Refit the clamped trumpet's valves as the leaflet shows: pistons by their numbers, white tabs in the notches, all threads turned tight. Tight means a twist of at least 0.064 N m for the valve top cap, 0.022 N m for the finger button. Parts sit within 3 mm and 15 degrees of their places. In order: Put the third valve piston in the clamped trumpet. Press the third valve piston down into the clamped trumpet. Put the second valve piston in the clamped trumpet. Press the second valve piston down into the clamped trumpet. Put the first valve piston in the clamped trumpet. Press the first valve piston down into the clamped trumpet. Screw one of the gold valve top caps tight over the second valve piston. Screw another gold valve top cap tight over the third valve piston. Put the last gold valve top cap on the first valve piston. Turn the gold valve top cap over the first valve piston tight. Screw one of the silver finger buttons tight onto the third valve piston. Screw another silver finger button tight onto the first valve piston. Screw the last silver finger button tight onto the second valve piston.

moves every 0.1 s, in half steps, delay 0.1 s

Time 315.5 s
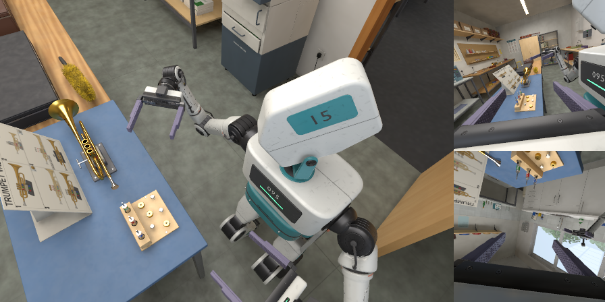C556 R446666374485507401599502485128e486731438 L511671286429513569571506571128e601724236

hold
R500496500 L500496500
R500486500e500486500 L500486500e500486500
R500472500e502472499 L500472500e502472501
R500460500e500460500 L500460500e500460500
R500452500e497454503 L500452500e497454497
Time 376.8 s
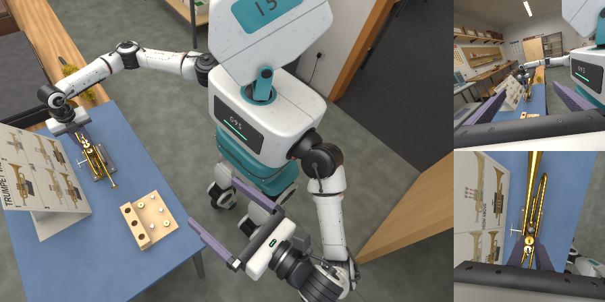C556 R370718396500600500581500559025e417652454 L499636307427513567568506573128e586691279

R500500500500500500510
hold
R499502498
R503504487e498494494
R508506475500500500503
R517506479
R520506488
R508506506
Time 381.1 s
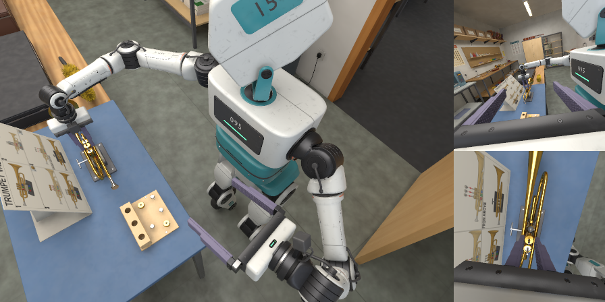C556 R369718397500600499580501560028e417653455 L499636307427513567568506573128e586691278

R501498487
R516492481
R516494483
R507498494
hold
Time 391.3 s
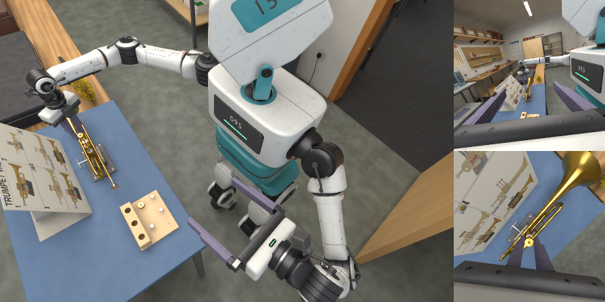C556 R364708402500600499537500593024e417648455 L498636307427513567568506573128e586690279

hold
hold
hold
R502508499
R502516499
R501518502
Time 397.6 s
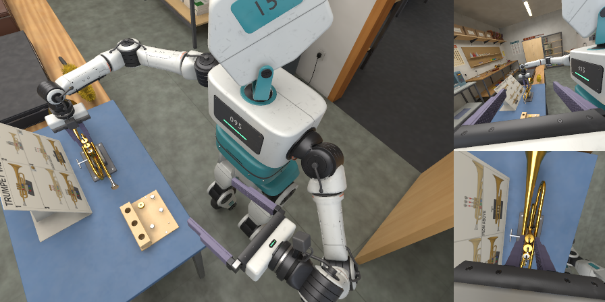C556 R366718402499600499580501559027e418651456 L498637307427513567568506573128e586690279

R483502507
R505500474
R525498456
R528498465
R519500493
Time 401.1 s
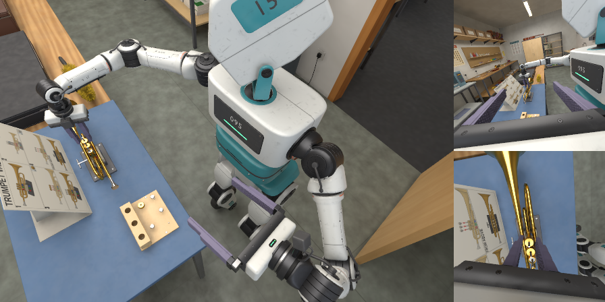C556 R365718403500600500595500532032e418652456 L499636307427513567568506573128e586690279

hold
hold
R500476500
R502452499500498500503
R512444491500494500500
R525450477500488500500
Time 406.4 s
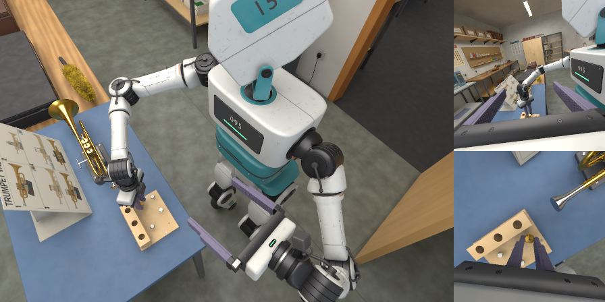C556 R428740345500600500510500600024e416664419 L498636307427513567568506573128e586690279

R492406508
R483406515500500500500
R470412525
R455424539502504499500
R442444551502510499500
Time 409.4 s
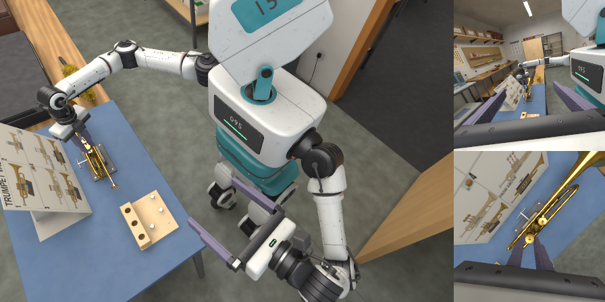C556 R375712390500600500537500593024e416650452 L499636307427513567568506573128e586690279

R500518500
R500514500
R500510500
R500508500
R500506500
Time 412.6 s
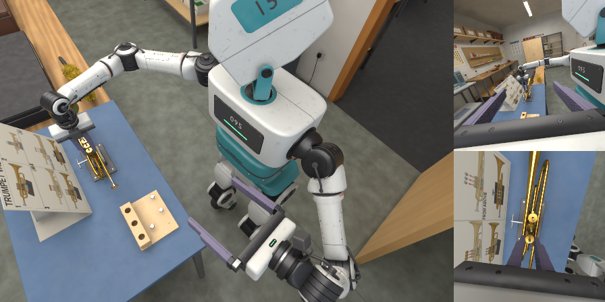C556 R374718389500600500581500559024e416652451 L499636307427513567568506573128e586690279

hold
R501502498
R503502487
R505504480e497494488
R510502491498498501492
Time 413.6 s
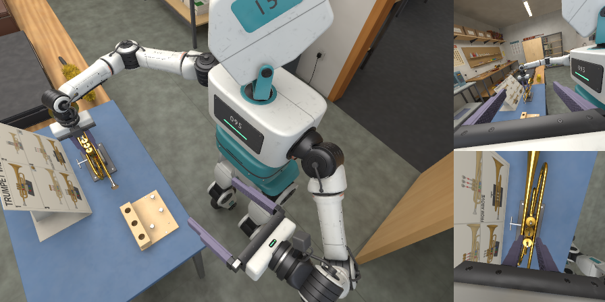C556 R373718392500600499581501559028e417652454 L498636307427513567568506573128e586690279

R507500473
R525498454
R524498468
R515498496
R495500528
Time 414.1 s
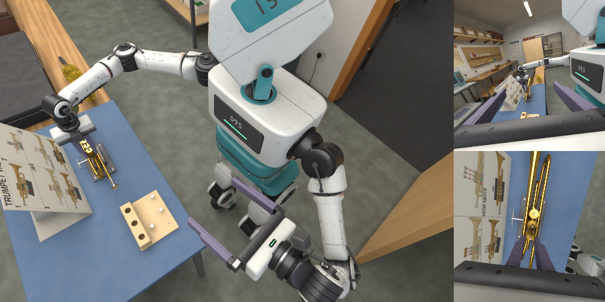C556 R376718387500600500580500559026e416652450 L499637307427513567568506573128e586690279

R475500544
R474500534
R487500504
R507500471
R525500454500500500500
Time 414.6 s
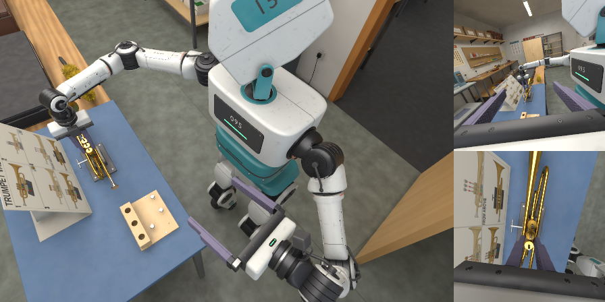C556 R372719392500600500581500559027e417652453 L499636307427513567568506573128e586690279

R526500468
R516500498
R493500529
R475500544
R474500532
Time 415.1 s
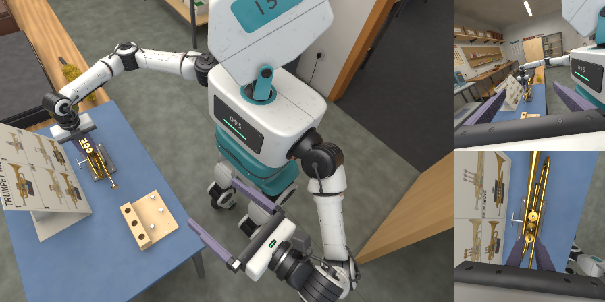C556 R374719390499600499580501560027e417652452 L498637307427513567568506573128e586690279

R485500504
R507500473
R525500454
R526498468
R517498495
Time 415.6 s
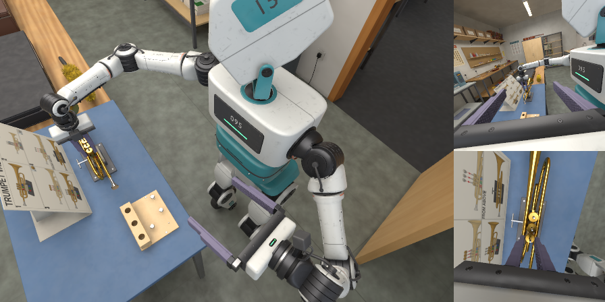C556 R375719387500600501580499559027e416653450 L499636307427513567568506573128e586690279

R493500529
R475502544
R472502535
R483502507
R507500473
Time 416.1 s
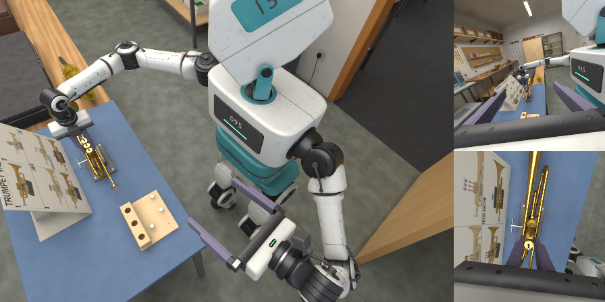C556 R372719393500600500581500559027e417652453 L499636307427513567568506573128e586690279

R525500456
R526500468
R517498495
R495500526
R475500544
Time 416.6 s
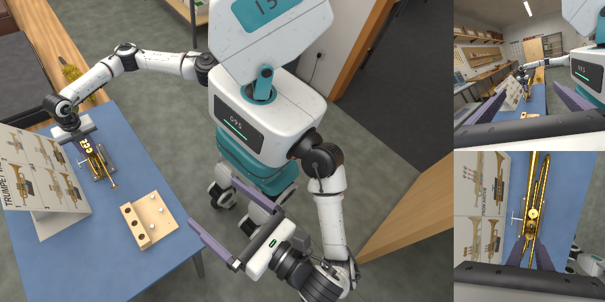C556 R376718387500600499580501560027e416653451 L498637307427513567568506573128e586690279

R473502537
R484502509
R505502486
R520500474
R517500481e499496498
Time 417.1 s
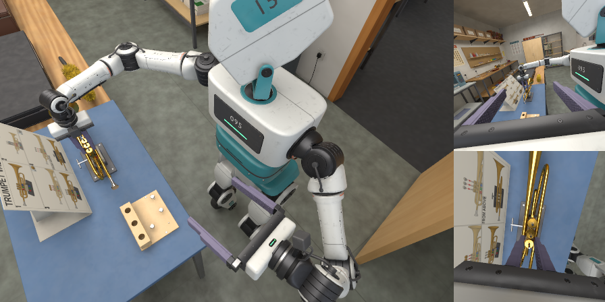C556 R373719391500600500581500559026e417653452 L498636307427513567568506573128e586690279

R507500494e501494502
Re500498500
hold
hold
R500500500500500500474
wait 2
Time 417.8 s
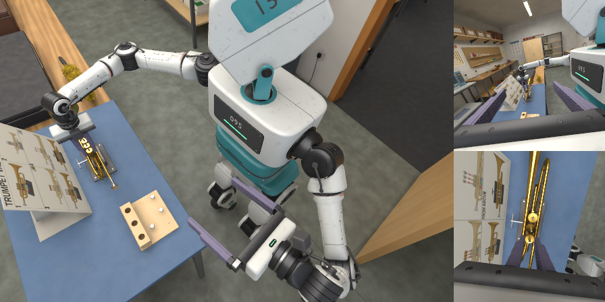C556 R375719389500600500581500559026e416652452 L499636307427513567568506573128e586690279

hold
hold
hold
R500500500500506500500
R498500501500534500500
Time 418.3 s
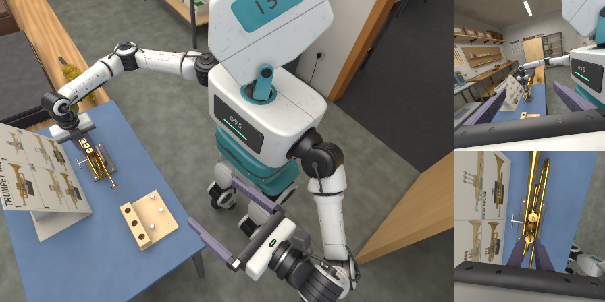C556 R374719389500600500581500559024e416652452 L498636307427513567568506573128e586690279

R498500499500562500500
R498500501500548500500
hold
hold
R500500500500502500510
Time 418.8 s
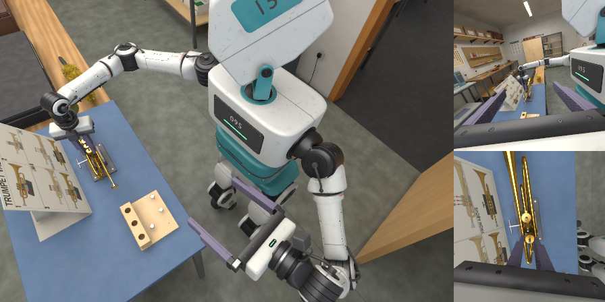C556 R374719389500600500595500533025e416652451 L499636307427513567568506573128e586690279

R500500500500502500507
hold
hold
R500500500500502500500
hold
hold
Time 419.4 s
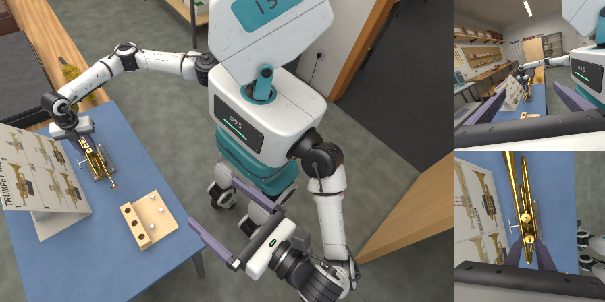C556 R374719389500600500595500532032e416652451 L499636307427513567568506573128e586690279

hold
hold
R500476500
R503450497
R523442487500498500500
R547448475
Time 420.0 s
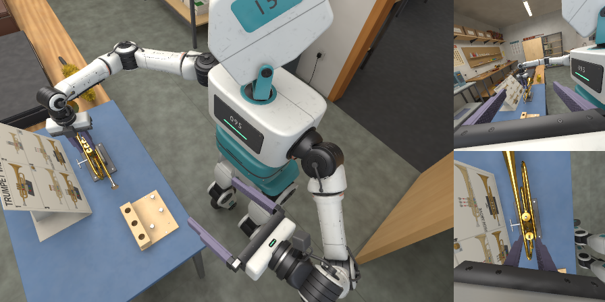C556 R375711388500600500595500531032e416651451 L498636307427513567568506573128e586690279

R568468461500498500500
R584490450500496500500
R591502448501494498500e495498483
R591502448e494494477
R591500448500496500500e493502469
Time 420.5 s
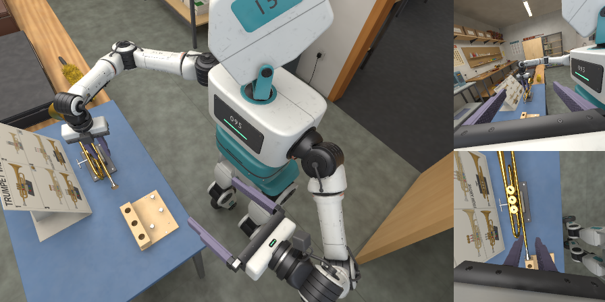C556 R396706376500600500594500535032e415649449 L499636307427513567568506573128e586690279

R593500447500494500500e492504465
R591502448499494498500
R590506448499496498500
R588520449499496498500
R583538454499494498500
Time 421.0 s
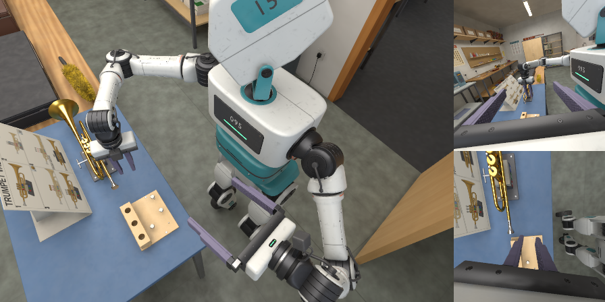C556 R422707362499600500592501539032e414650437 L499636307427513567568506573128e586690279

R565562464
R546584473
R527592484
R511588493
R501572498
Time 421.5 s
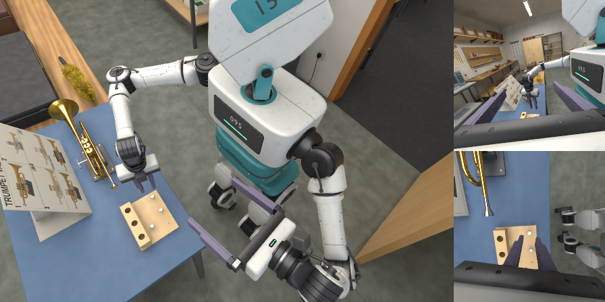C556 R436728354500600501591500541032e414659426 L499636307427513567568506573128e586690279

R500552500
R500526500
hold
R500500500
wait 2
R500518500
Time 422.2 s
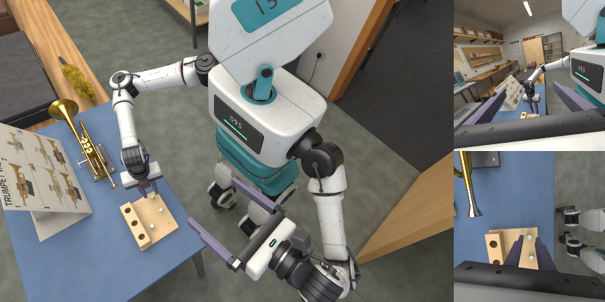C556 R436737354500600500591500541032e415664426 L499636307427513567568506573128e586690279

R500536500
R500538500
R499530498
R500518500
hold
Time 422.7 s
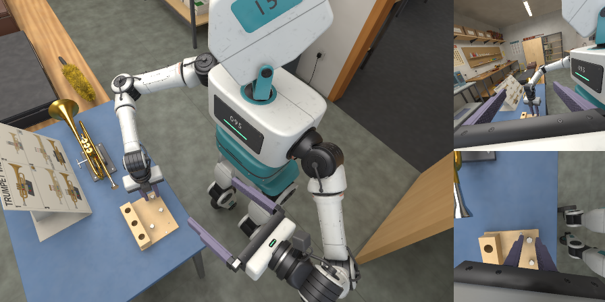C556 R436745354500600500591500541032e416667426 L499636307427513567568506573128e586690279

hold
hold
R500498500500500500468
hold
hold
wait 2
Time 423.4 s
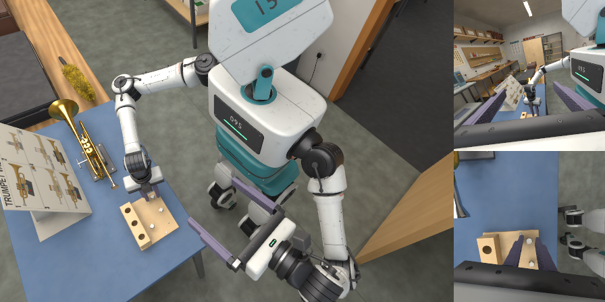C556 R436745354500600500591500541023e416668426 L499636307427513567568506573128e586690279

hold
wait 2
R500478500
R500452500
R500428500e492466500
R500414500e491456496
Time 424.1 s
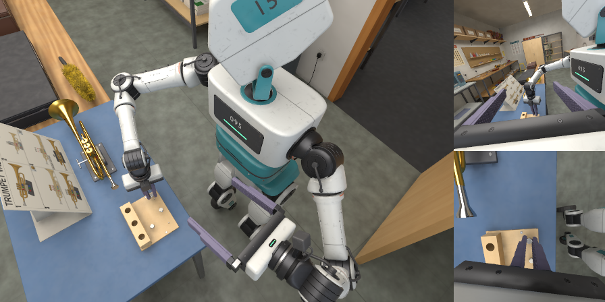C556 R436740354500600500591500541015e416665427 L498636307427513567568506573128e586690279

R495406504
R488402508
R476406517
R462416527500498500500
R449434535500488500500
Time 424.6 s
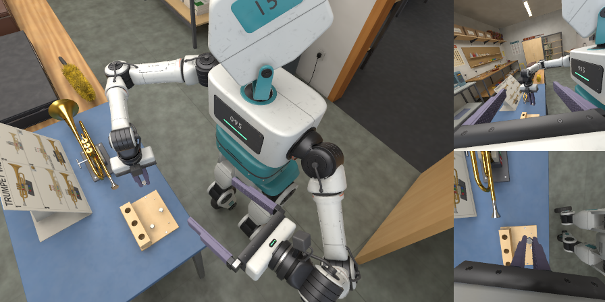C556 R433714356500600500591500541015e414653429 L499636307427513567568506573128e586690279

R441454541502476499500
R430472546502470499500
R421486553501468502500
R416494556501470502500
R416500556501472502500
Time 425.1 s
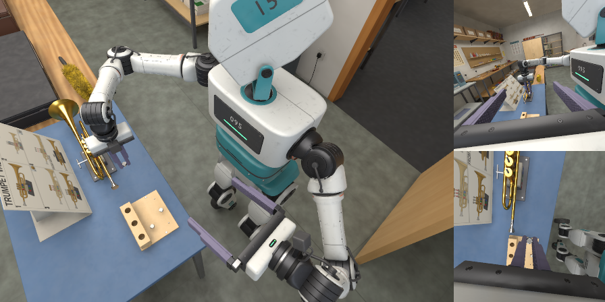C556 R415702368500600500580500560015e414648442 L499636307427513567568506573128e586690279

R416504556500474500500
R416504558500474500500
R416504558501472502500
R414502557501472502500
R414502557501474502500e504492513
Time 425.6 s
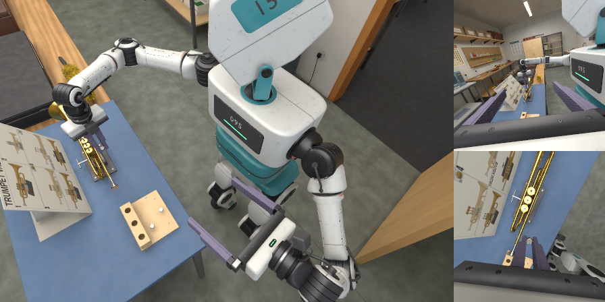C556 R392703384501600499562500579015e417649454 L499636307427513567568506573128e586690279

R418502556501474502500e503490510
R425502550501476502500
R435502543501478502500
R451502532501484502500
R467500522501490502500
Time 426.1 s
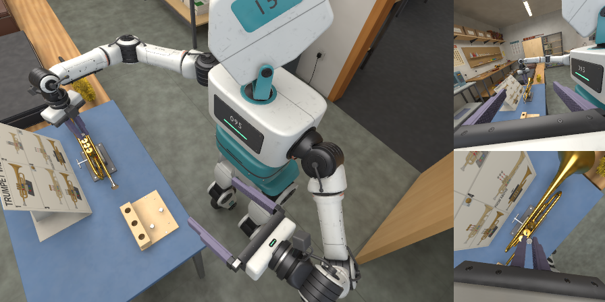C556 R370703398501600499542500591015e417647456 L498636307427513567568506573128e586690279

R484500511501494502500
hold
hold
R500500500
hold
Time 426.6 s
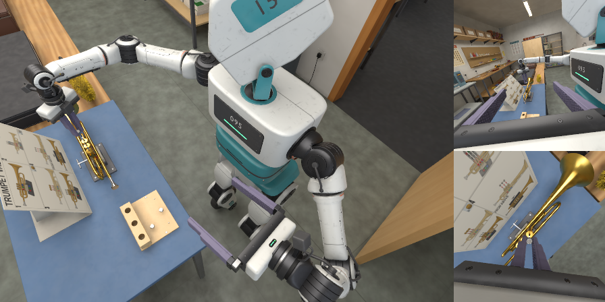C556 R365703401500600500537500593015e417647455 L499636307427513567568506573128e586690279

hold
R502510499
R502522499
R500526500
R500522500
R500514500
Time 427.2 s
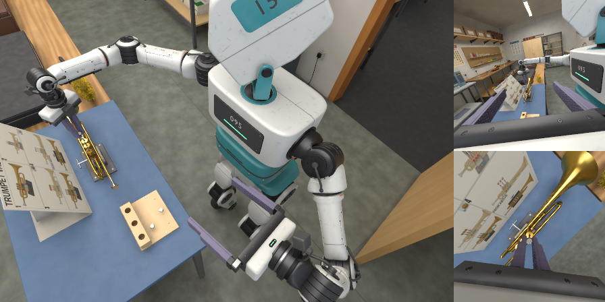C556 R365707401500600500537500593015e417648455 L499636307427513567568506573128e586690279

R500510500
R500508500
R500508500
R500506500
hold
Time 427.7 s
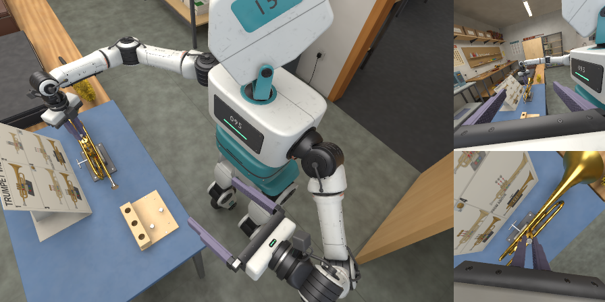C556 R365710401500600499537500593015e417649456 L499636307427513567568506573128e586690279

hold
hold
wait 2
R500500500
R500502500500504500500
R499502498500530500500
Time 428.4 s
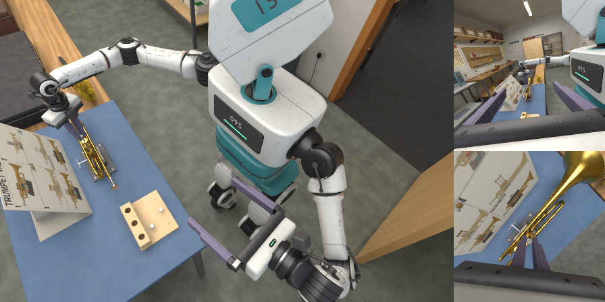C556 R365711401500600500537500593015e417649456 L499636307427513567568506573128e586690279

R499502498500558500500
R500500500500570500500
R500500500500568500500
R500500500500542500500
hold
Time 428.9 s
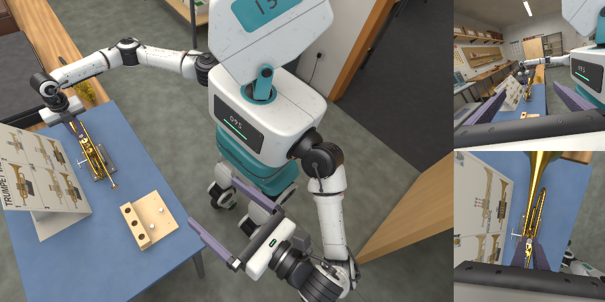C556 R365711401500600500579500561015e417650455 L499636307427513567568506573128e586690279

hold
R500500500500500500510
R500500500500500500504
R501500498
R505502486
R506504478
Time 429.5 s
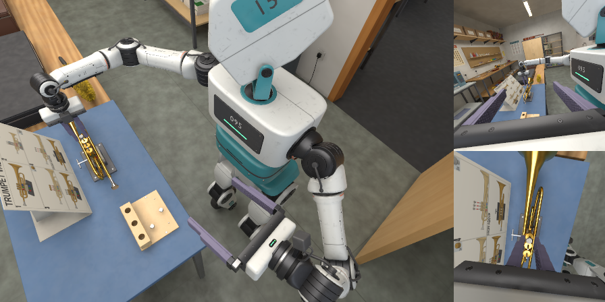C556 R365711401500600500581500559025e417650455 L499636307427513567568506573128e586690279

R511502489
R512502505
R495502528
R476500540
R474500526
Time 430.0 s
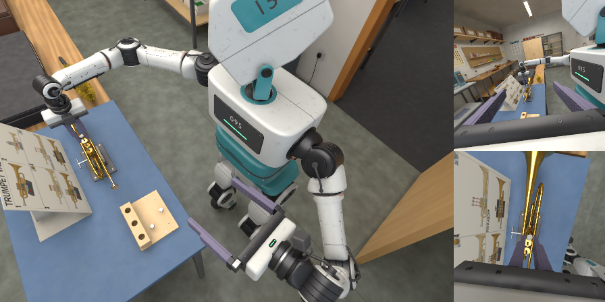C556 R367711401499600500580501559019e418650456 L499636307427513567568506573128e586690279

R484500500
R505500474
R522500461
R524500473
R516500498
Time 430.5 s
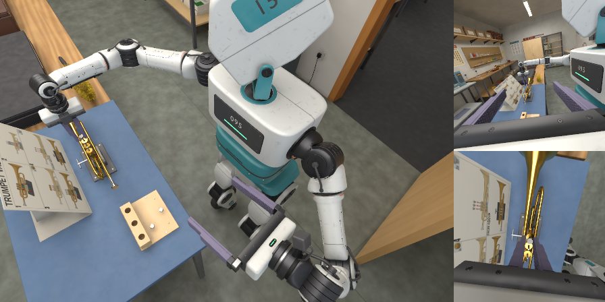C556 R366711400500600500581499559019e417650454 L499636307427513567568506573128e586690279

R495500526
R476500540
R474502526
R484500500
R505500472
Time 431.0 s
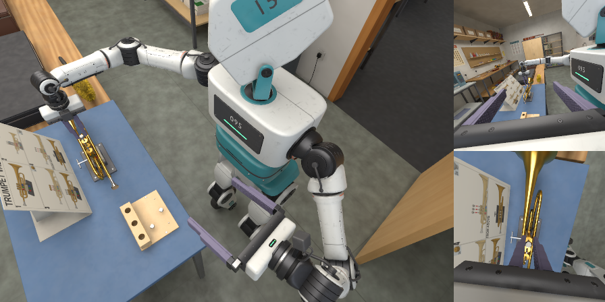C556 R364712404500600500581500559019e418650456 L498636307427513567568506573128e586690279

R524500458
R524500473
R516500500
R495500526
R476500540
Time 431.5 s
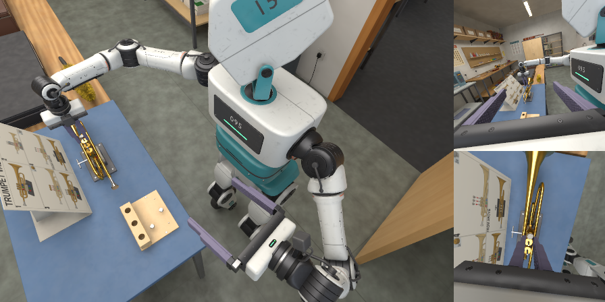C556 R368712399500600500580500559019e417651455 L498637307427513567568506573128e586690279

R474500526
R484500500e494492485
R505500472
R524498458
R526500472
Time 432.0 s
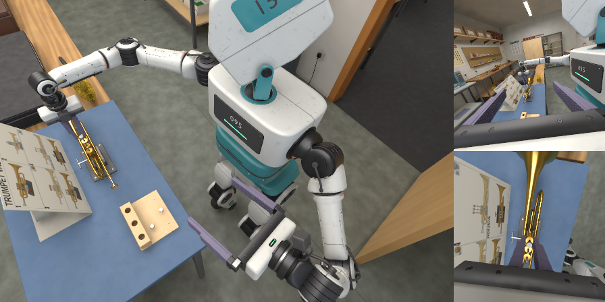C556 R364711402500600500581499559020e417649455 L499636307427513567568506573128e586690279

R517500495
R499500513
R482500517
R485502512
hold
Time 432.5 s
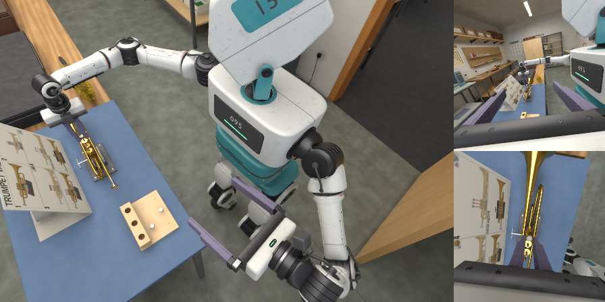C556 R366711401500600500581500559019e417650456 L499636307427513567568506573128e586690279

hold
R500500500500500500481
hold
hold
hold
R500500500500508500500
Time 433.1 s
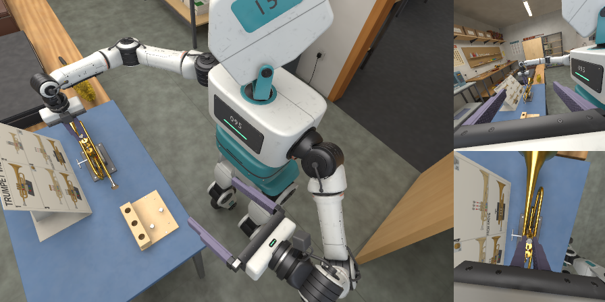C556 R365711401500600500581500559016e417650455 L499636307427513567568506573128e586690279

R500500500500546500500
R500500500500580500500
R500500500500560500500
R500500500500522500500
hold
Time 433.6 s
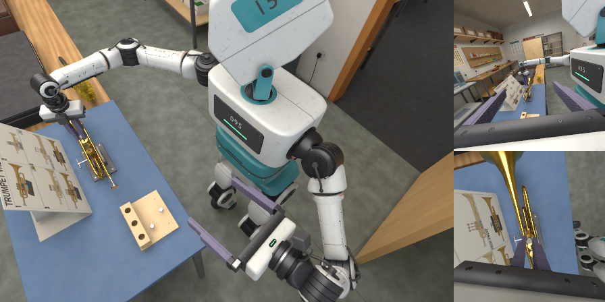C556 R365711401500600500597500523016e417650455 L499636307427513567568506573128e586690279

hold
R500500500500500500510
R500500500500500500507
hold
hold
hold
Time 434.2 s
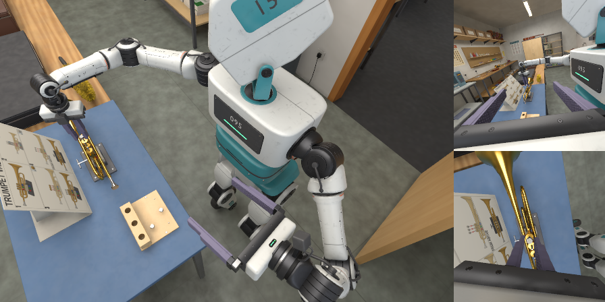C556 R365712401500600500598500522023e417650455 L499636307427513567568506573128e586690279

hold
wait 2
R505478496500500500505
R515460488
R541472468
R569492448
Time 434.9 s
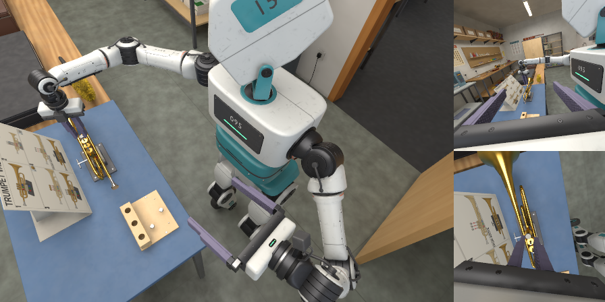C556 R368706399500600500598500522023e417649455 L499636307427513567568506573128e586690279

R581500438
R584500435
R586500435
R586500437e491496475
R584500435
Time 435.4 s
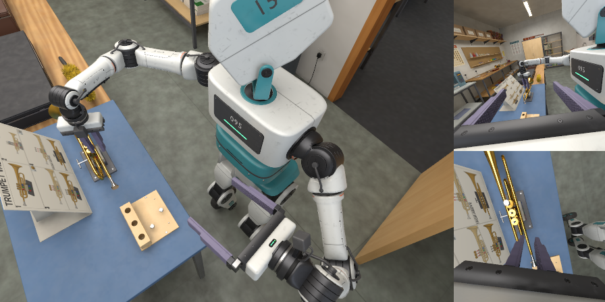C556 R391706382499600500598500522027e417650453 L499636307427513567568506573128e586690279

R584500435
R584500435
R584500437
R584500435
R584502435
